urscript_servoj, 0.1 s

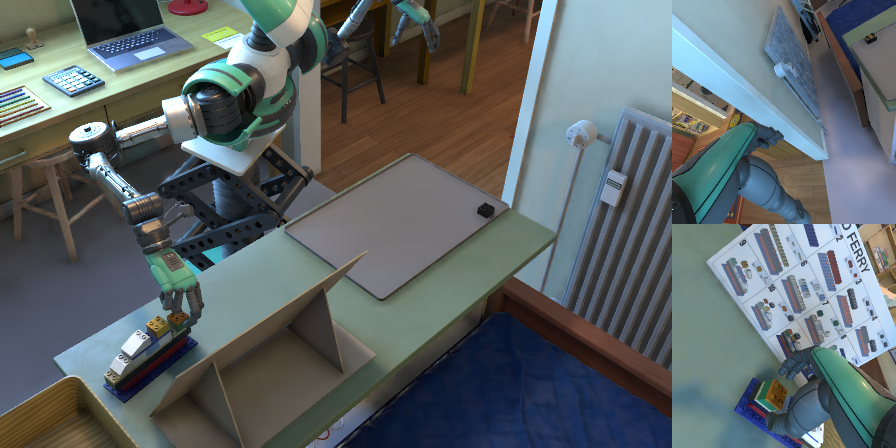R joints 114 141 -91 112 81 -58 -19, 228 -678 86, -6 -26 -96, 97 -26 0, 54, tips 15 12 125, 23 80 125, 6 81 125, -10 40 66, -21 39 60. L joints 7 56 56 129 75 -111 10, 362 436 210, 0 0 -100, -100 0 0, 96, tips 15 12 123, 21 -106 124, 4 -106 125, -13 -107 122, -28 -104 102. Torso joints 165. Base. Camera 876 -1442 1115, -29 71 -64, 92 38 1
servoj([1.9883, 2.4688, -1.5936, 1.9517, 1.4106, -1.0170, -0.3402]) # right
rq_move(112) # right
set_thumb([0.015, 0.012, 0.125]) # right
set_index([0.023, 0.080, 0.125]) # right
set_middle([0.006, 0.081, 0.125]) # right
set_ring([-0.010, 0.040, 0.066]) # right
set_little([-0.021, 0.039, 0.060]) # right
servoj([0.1308, 0.9791, 0.9800, 2.2524, 1.3151, -1.9377, 0.1754]) # left
rq_move(0) # left
set_thumb([0.015, 0.012, 0.123]) # left
set_index([0.021, -0.106, 0.124]) # left
set_middle([0.004, -0.106, 0.125]) # left
set_ring([-0.013, -0.107, 0.122]) # left
set_little([-0.028, -0.104, 0.102]) # left
set_torso([0.165])
set_base([0.000, 0.000, 0.0000])

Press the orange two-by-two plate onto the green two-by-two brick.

servoj([1.9533, 2.4867, -1.6310, 2.0345, 1.2331, -0.9508, -0.2511]) # right
rq_move(118) # right
set_thumb([0.015, 0.014, 0.125]) # right
set_index([0.023, 0.079, 0.125]) # right
set_middle([0.006, 0.080, 0.125]) # right
set_ring([-0.010, 0.040, 0.065]) # right
set_base([0.000, 0.000, 0.0002])
